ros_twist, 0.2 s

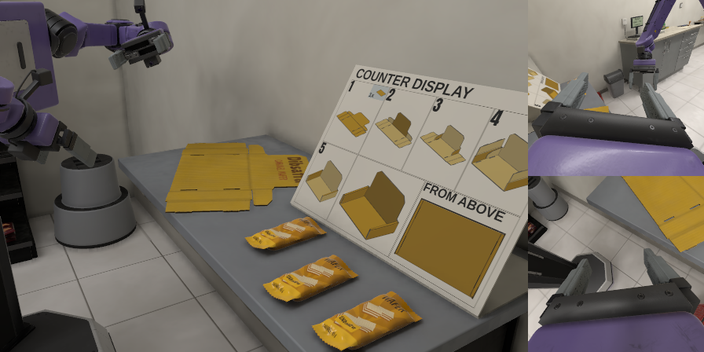R 354 -120 111, 1 73 -68, 100 2 4, 94. L 390 106 275, 28 -96 -7, -91 -24 -33, 94. Base. Camera 934 -817 386, -25 90 -35, 96 27 0

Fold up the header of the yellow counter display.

right_twist: {linear: {x: 0.000, y: 0.000, z: 0.000}, angular: {x: 0.00, y: 0.00, z: 0.00}}
right_gripper: {position: 0.094}
left_twist: {linear: {x: 0.000, y: 0.000, z: 0.000}, angular: {x: 0.00, y: 0.00, z: 0.00}}
left_gripper: {position: 0.094}
cmd_vel: {linear: {x: 0.229, y: 0.011}, angular: {z: 0.56}}
